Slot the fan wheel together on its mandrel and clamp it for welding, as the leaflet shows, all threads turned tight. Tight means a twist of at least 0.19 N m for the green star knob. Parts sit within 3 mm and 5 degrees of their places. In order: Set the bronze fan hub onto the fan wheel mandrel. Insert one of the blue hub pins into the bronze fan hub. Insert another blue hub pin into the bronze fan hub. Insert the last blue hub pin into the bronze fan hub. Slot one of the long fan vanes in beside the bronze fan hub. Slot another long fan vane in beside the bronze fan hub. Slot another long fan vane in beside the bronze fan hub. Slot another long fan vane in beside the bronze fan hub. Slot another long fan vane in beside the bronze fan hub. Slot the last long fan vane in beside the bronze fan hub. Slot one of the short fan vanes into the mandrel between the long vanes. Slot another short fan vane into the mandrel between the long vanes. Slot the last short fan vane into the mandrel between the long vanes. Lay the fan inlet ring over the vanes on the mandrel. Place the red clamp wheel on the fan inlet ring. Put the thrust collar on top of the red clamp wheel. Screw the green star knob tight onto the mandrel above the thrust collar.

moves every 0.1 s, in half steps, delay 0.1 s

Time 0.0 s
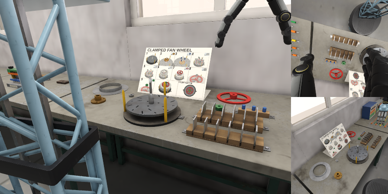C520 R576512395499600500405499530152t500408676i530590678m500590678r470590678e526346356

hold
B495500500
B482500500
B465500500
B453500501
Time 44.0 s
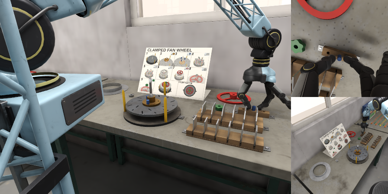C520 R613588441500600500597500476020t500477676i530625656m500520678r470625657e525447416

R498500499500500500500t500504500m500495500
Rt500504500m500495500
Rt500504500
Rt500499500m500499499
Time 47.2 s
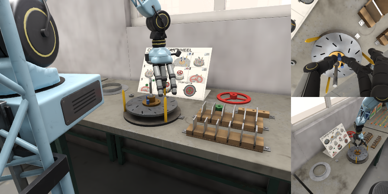C520 R510568461501600498522498403008t500483675i530595676m500514677r470598676e449406432

R497518498
hold
hold
R500500500
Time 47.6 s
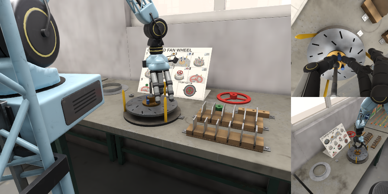C520 R509572460500600498523498403008t500483675i530595676m500514677r470598676e450407433

hold
R498502503
R497504505
R497504505
R499504502
R500506500
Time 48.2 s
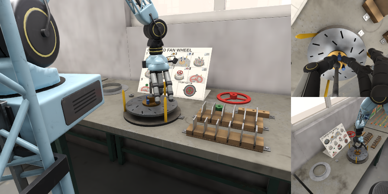C520 R509573461500600498523498403008t500483675i530595676m500514677r470598676e450408434

R500508500
R500510500
R500512500
R501514498
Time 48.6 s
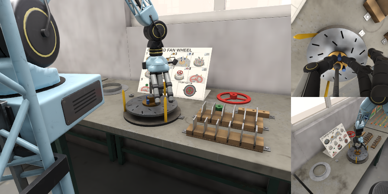C520 R509575461500600498523498403008t500483675i530595676m500514677r470598676e451409435

R501514498
R500514500
R500510500
R500506500
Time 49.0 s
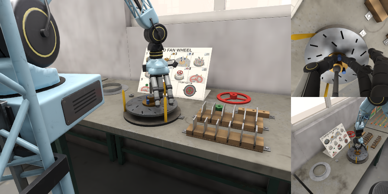C520 R509578461500600498523498403008t500483675i530595676m500514677r470598676e452411436

hold
hold
Rt500505498m500492497
Rt500499500m500499500
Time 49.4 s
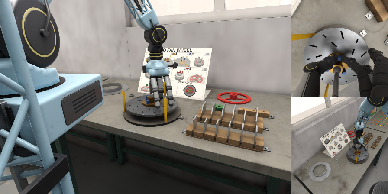C520 R509578461500600499523499403008t500483675i530595676m500514677r470598676e452411436

Rm500501500
Rt500499500
Rt500499500m500501500
Rt500499500
Rt500495500i500502499m500505500r500502499
Rt500494500i500514493m500507500r500514492
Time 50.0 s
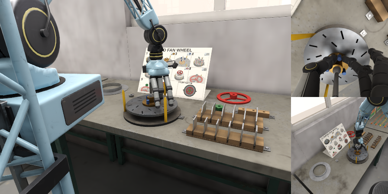C520 R509578461500600498523498403014t500480676i530595676m500517678r470598676e452411436

Rt500495500i500520489m500506500r500517490
Rm500503500r500516490
R500494500t500499500i500516489r500512491
R500482500i500512491r500509493
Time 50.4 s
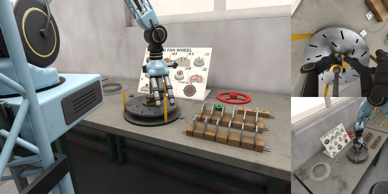C520 R509578461500600498523498403024t500475676i530615665m500523678r470615665e452411436

R501462498i500510492r500508493
R509442493r500506495
R525430485r500503497
R547432472r500504496
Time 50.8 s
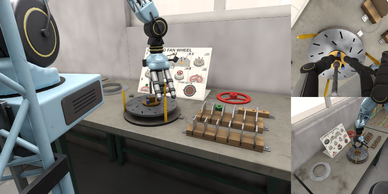C520 R511567459500600499523499403024t500475676i530624658m500523678r470622659e449405430

R572448461500494500500r500503497
R590472454500488500500r500504496
R602494449500482500500
R606508447500476500500
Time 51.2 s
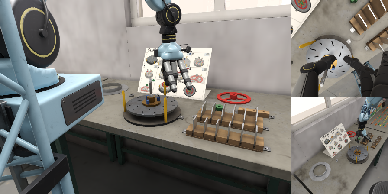C520 R528560451500600499530499405024t500475676i530624657m500523678r470622660e458402425

R607516450500472500500
R607518450501470498500
R605518449501468498500
R606514447501468498500
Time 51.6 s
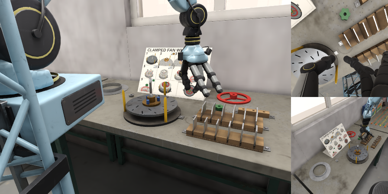C520 R550564440500600499550499413024t500475676i530624657m500523678r470622660e476407422

R605512449500468500500
R605512449500468500500
R607514450501468498500
R605516449501468498500
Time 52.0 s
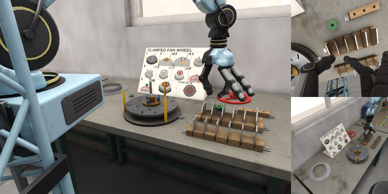C520 R571567430500600500568500427024t500475676i530624657m500523678r470622660e494412416

R607518450501470498500
R604520450501470498500
R599518452500472500500
R586514458500474500500
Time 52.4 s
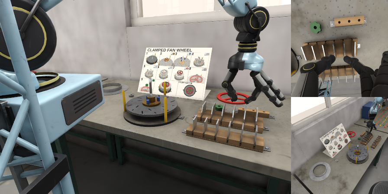C520 R593570420500600500583500444024t500475676i530624657m500523678r470622660e510421409

R561514471501482498500
R534516483501490498500
R514512492501496498500
hold
